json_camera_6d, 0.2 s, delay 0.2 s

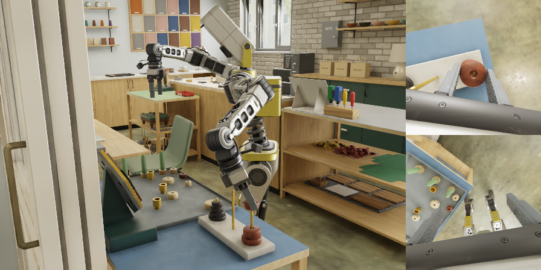R -224 -199 1897, 3 97 23, 19 -23 95, 110. L 138 191 1123, 45 86 23, 7 23 -97, 43. Base. Camera 1417, -3 -97 -23
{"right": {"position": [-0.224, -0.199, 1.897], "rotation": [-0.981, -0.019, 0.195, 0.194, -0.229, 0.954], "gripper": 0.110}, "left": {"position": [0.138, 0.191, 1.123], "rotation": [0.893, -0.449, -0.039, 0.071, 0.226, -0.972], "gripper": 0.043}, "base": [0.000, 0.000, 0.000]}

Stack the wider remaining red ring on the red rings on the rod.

{"right": {"position": [-0.224, -0.199, 1.897], "rotation": [-0.981, -0.020, 0.195, 0.194, -0.229, 0.954], "gripper": 0.110}, "left": {"position": [0.139, 0.203, 1.125], "rotation": [0.892, -0.450, -0.038, 0.072, 0.226, -0.972], "gripper": 0.036}, "base": [0.000, 0.000, 0.000]}
